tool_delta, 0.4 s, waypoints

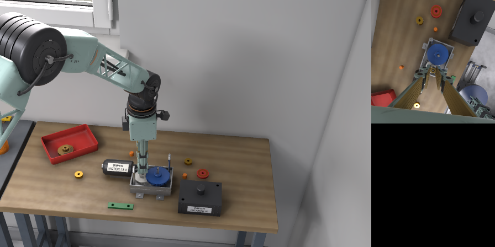R -90 1144 1108, 0 100 0, 15 0 -99, 18. Camera 1237, 3 65 76, 100 -5 0

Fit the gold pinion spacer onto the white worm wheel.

R500500510500500500482
